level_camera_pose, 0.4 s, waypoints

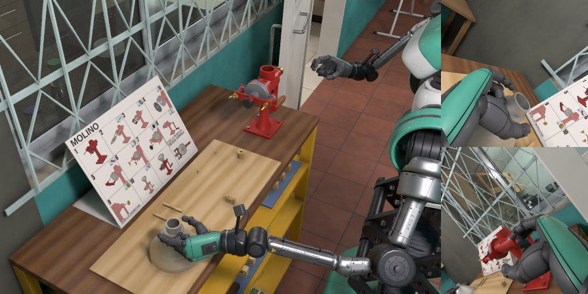R 367 816 1477, -64 1 -76, -72 -34 60, 46, tips 15 16 124, 24 77 125, 6 78 125, -10 40 66, -21 39 60. L -121 912 821, -70 17 69, 70 0 71, 46, tips 15 -5 124, 15 -88 125, 6 -43 74, -10 -40 66, -21 -39 60. Base. Camera 1024, 0 62 79, 100 0 0
R592704619436501424428466560046t500500500i500500500m500500500r500500500l500500500 L470728455430517569570500571046t500500500i500500500m500500500r500500500l500500500 B500500500

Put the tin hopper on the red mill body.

Rt500499500l500499498 L470728455430517570571499571036t500493500i500505500
